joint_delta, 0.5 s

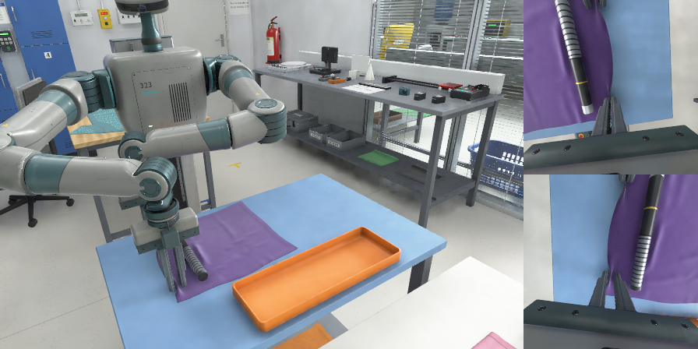R joints 83 32 -93 93 -96 84 -119, 641 -164 13, 0 0 -100, 0 100 0, 16. L joints 82 -5 -94 99 -99 88 -75, 438 -165 13, 0 0 -100, 1 -100 0, 4. Torso joints 640. Base. Camera 1284 -268 562, -80 42 -43, 48 88 -5

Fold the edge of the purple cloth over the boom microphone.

R510495503501508513505484 L507509509516507502505496 B500500500
